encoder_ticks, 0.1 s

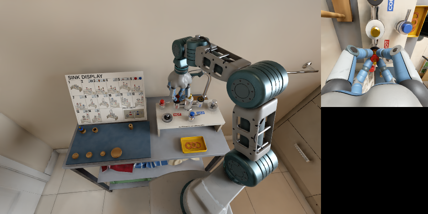R joints 60 -85 19 85 0 76 -111, 513 23 206, 0 0 -100, -70 71 0, 18, tips 0 -18 156, 19 0 157, 0 19 157, -18 0 157. Torso joints 575. Base. Head -5 50. Camera 17 156 723, 64 -6 -77, -9 -100 0
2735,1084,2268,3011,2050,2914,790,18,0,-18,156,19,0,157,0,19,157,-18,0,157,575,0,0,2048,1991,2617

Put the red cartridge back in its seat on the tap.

2738,1081,2273,3020,2049,2899,790,3,0,4,144,-15,0,134,1,-16,132,14,0,134,575,0,0,2048,1991,2617
